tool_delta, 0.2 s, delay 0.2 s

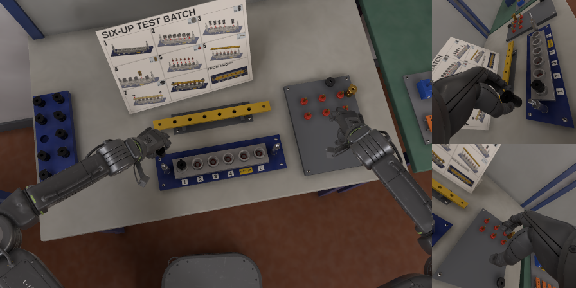R 318 987 296, 0 100 0, -6 0 100, 52, tips 13 7 105, 20 71 105, 6 72 105, -8 33 56, -18 32 50. L -161 1043 255, -1 100 0, -69 -1 -72, 20, tips 13 -22 104, 20 -55 105, 5 -54 105, -8 -34 48, -18 -34 43. Base. Camera 1170, 0 97 25, 100 0 0

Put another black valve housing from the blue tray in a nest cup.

R499500500t500500500i500500500m500500500r500500500l500500500 L586443524500501511485t502487496i499507497m500505498r500500500l500500500 B500500500
